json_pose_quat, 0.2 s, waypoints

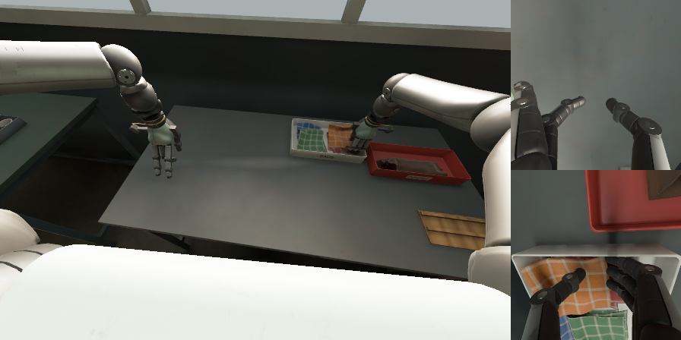R 706 -397 857, 18 -1 -98, -98 4 -18, 30, tips 0 -25 145, 23 23 147, 0 24 147, -23 23 146. L 501 334 955, 1 0 -100, 100 -4 1, 30, tips 0 25 145, 23 -95 136, 0 -23 147, -23 -102 129. Base. Head 5 56. Camera 127 6 1443, 55 5 -83, 9 -100 0
{"right": {"position": [0.706, -0.397, 0.857], "rotation": [0.059, -0.688, 0.720, -0.065], "gripper": 0.030, "thumb": [0.000, -0.025, 0.145], "index": [0.023, 0.023, 0.147], "middle": [0.000, 0.024, 0.147], "ring": [-0.023, 0.023, 0.146]}, "left": {"position": [0.501, 0.334, 0.955], "rotation": [0.004, 0.722, 0.692, 0.003], "gripper": 0.030, "thumb": [0.000, 0.025, 0.145], "index": [0.023, -0.095, 0.136], "middle": [0.000, -0.023, 0.147], "ring": [-0.023, -0.102, 0.129]}, "base": [0.000, 0.000, 0.000], "head": [0.086, 0.978]}

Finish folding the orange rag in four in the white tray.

{"right": {"position": [0.707, -0.397, 0.868], "gripper": 0.027, "thumb": [0.000, -0.021, 0.144], "index": [0.023, 0.020, 0.146], "middle": [0.000, 0.022, 0.146], "ring": [-0.023, 0.021, 0.145]}, "left": {"index": [0.023, -0.100, 0.132], "ring": [-0.023, -0.103, 0.129]}}
